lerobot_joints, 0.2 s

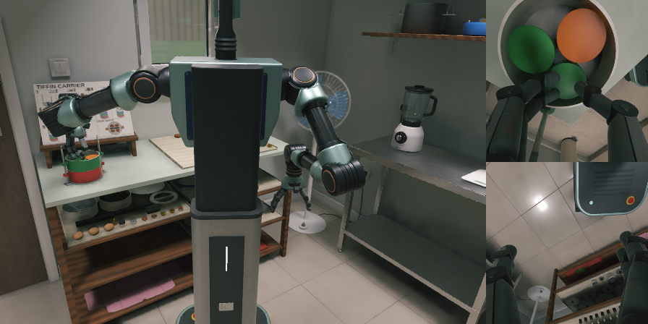R joints -50 17 139 11 -87 -77, 161 -266 795, 0 0 -100, 0 100 0, 126, tips 0 -75 146, 12 74 147, -12 74 147. L joints 5 67 78 67 -90 51, 415 624 923, 0 0 -100, -46 -89 0, 17, tips 0 18 146, 12 -17 147, -12 -16 146. Torso joints 742. Base. Camera -985 35 1465, 92 -8 -38, -8 -100 3
{"right_j1.pos": -50.2, "right_j2.pos": 17.0, "right_j3.pos": 138.8, "right_j4.pos": 10.9, "right_j5.pos": -87.5, "right_j6.pos": -77.3, "right_grip.pos": 100, "right_thumb_x.pos": 0.0, "right_thumb_y.pos": -74.9, "right_thumb_z.pos": 145.6, "right_index_x.pos": 11.5, "right_index_y.pos": 73.7, "right_index_z.pos": 146.7, "right_middle_x.pos": -11.5, "right_middle_y.pos": 73.7, "right_middle_z.pos": 146.7, "left_j1.pos": 4.8, "left_j2.pos": 67.3, "left_j3.pos": 77.8, "left_j4.pos": 66.6, "left_j5.pos": -89.8, "left_j6.pos": 51.2, "left_grip.pos": 14, "left_thumb_x.pos": 0.0, "left_thumb_y.pos": 18.0, "left_thumb_z.pos": 145.8, "left_index_x.pos": 11.5, "left_index_y.pos": -16.7, "left_index_z.pos": 146.7, "left_middle_x.pos": -11.5, "left_middle_y.pos": -16.5, "left_middle_z.pos": 146.3, "t1.pos": 742.0, "forward.pos": 0.0, "left.pos": 0.0, "turn_left.pos": 0.0}

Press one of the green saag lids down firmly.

{"right_j1.pos": -50.2, "right_j2.pos": 16.9, "right_j3.pos": 138.8, "right_j4.pos": 10.8, "right_j5.pos": -87.5, "right_j6.pos": -77.4, "right_grip.pos": 100, "right_thumb_x.pos": 0.0, "right_thumb_y.pos": -74.9, "right_thumb_z.pos": 145.6, "right_index_x.pos": 11.5, "right_index_y.pos": 73.6, "right_index_z.pos": 146.8, "right_middle_x.pos": -11.5, "right_middle_y.pos": 73.6, "right_middle_z.pos": 146.8, "left_j1.pos": 4.1, "left_j2.pos": 66.8, "left_j3.pos": 77.0, "left_j4.pos": 66.4, "left_j5.pos": -88.8, "left_j6.pos": 51.9, "left_grip.pos": 14, "left_thumb_x.pos": 0.0, "left_thumb_y.pos": 17.7, "left_thumb_z.pos": 145.7, "left_index_x.pos": 11.5, "left_index_y.pos": -16.8, "left_index_z.pos": 147.1, "left_middle_x.pos": -11.5, "left_middle_y.pos": -16.7, "left_middle_z.pos": 146.2, "t1.pos": 742.1, "forward.pos": 0.0, "left.pos": 0.0, "turn_left.pos": 0.0}
